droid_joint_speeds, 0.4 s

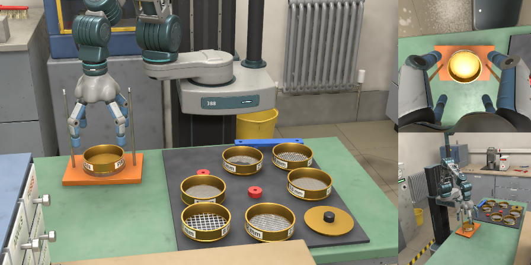R joints 81 -54 17 109 0 53 -69, 409 -332 122, 1 0 -100, 75 67 0, 135, tips 0 -78 158, 77 0 158, 0 77 158, -77 0 158. Torso joints 574. Base. Camera 1612 -211 707, -89 10 -45, 11 99 0

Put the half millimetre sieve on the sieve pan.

[-0.13, 0.15, -0.36, -0.38, 0.00, 0.74, -0.01, 0.16, 0.000, 0.000, 0.000, 0.000, 0.000, 0.000, 0.000, 0.000, 0.000, 0.000, 0.000, 0.000, 0.000, 0.000, 0.000, 0.000]
